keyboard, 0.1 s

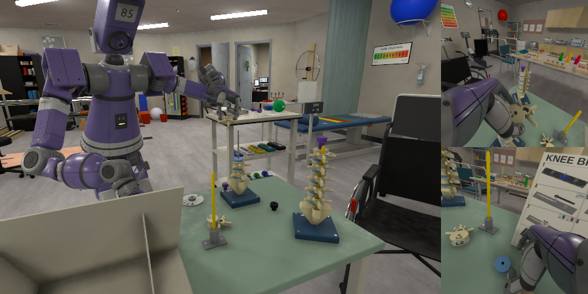R -192 435 622, 34 92 19, 50 0 -87, 28, tips 17 17 106, 16 77 108, 6 43 74, -10 40 66. L 25 138 866, -12 82 -57, -98 -1 21, 25, tips 15 -19 124, 15 -73 125, 6 -45 63, -10 -43 56. Base. Camera 473, -1 28 96, 100 2 0

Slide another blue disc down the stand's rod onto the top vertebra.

R> x1 L> d6 f3 w1 q4 x15
